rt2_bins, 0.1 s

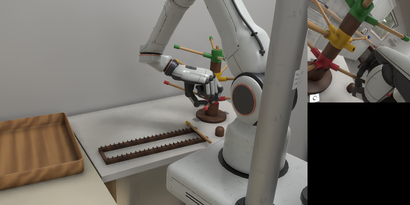R 417 -247 103, -32 -22 -92, -70 -60 39, 0, tips 24 53 155, 26 78 157, 10 64 89, -15 61 80, -32 59 72. Base. Camera -327 658 617, 70 -59 -40, -64 -77 2

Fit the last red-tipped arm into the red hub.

0 131 124 127 130 129 128 255 128 129 128 128 128 128 128 128 128 128 128 128 128 128 128 128 128 128
